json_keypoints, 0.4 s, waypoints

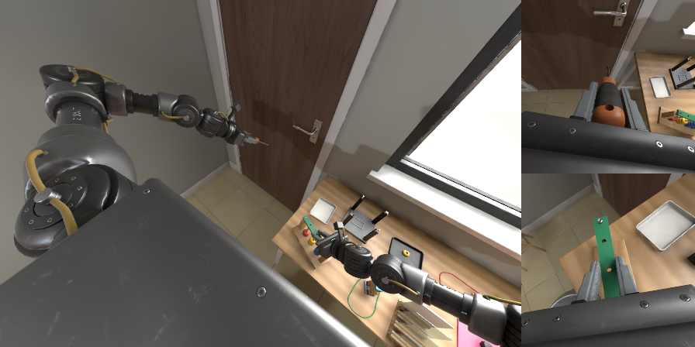R 454 0 139, 35 60 -72, 86 -50 1, 23. L 552 415 383, 70 -25 -67, -34 -94 0, 32. Base. Camera 111 45 871, 50 36 -79, 59 -81 0
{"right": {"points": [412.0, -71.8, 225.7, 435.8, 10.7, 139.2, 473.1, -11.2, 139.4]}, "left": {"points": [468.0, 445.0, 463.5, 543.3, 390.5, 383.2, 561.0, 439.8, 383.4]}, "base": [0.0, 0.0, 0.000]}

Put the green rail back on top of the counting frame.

{"right": {"points": [409.9, -70.9, 216.2, 436.3, 10.0, 129.6, 468.1, -8.5, 129.8]}, "left": {"points": [468.2, 444.9, 463.6, 549.0, 405.6, 383.4, 555.7, 424.4, 383.5]}}
